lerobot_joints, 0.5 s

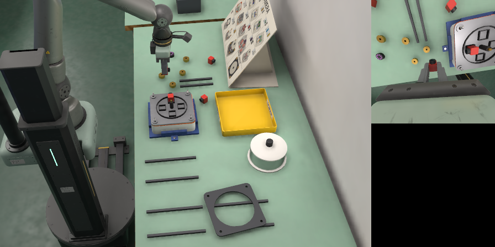R joints 37 9 -46 118 8 57 8, 117 -391 913, 0 1 -100, -100 9 0, 19. Torso joints 383. Base. Camera -1079 -398 1912, 67 -3 -74, -8 -100 -3
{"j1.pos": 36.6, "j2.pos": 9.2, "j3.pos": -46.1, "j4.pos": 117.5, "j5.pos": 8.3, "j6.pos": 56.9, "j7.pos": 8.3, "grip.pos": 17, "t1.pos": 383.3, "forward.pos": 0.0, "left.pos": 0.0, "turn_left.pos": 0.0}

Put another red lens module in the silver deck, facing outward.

{"j1.pos": 50.8, "j2.pos": 12.8, "j3.pos": -49.7, "j4.pos": 110.1, "j5.pos": 11.2, "j6.pos": 62.3, "j7.pos": -14.6, "grip.pos": 0, "t1.pos": 383.3, "forward.pos": 0.0, "left.pos": 0.0, "turn_left.pos": 0.0}
